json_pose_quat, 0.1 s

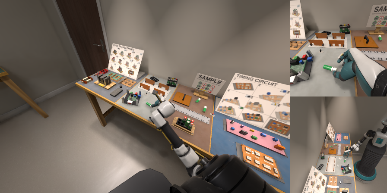R 487 -369 51, 60 22 -77, 34 -94 0, 18, tips 15 23 125, 15 70 125, 6 44 74, -10 40 66, -21 39 60. Base. Head -30 38. Camera 106 -47 567, 63 -39 -67, -50 -87 4
{"arm": {"position": [0.487, -0.369, 0.051], "rotation": [0.058, -0.926, -0.162, -0.336], "gripper": 0.018, "thumb": [0.015, 0.023, 0.125], "index": [0.015, 0.070, 0.125], "middle": [0.006, 0.044, 0.074], "ring": [-0.010, 0.040, 0.066], "little": [-0.021, 0.039, 0.060]}, "base": [0.000, 0.000, 0.000], "head": [-0.523, 0.664]}

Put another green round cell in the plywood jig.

{"arm": {"position": [0.490, -0.368, 0.043], "rotation": [0.058, -0.926, -0.163, -0.335], "gripper": 0.019, "index": [0.014, 0.070, 0.125]}, "head": [-0.522, 0.664]}
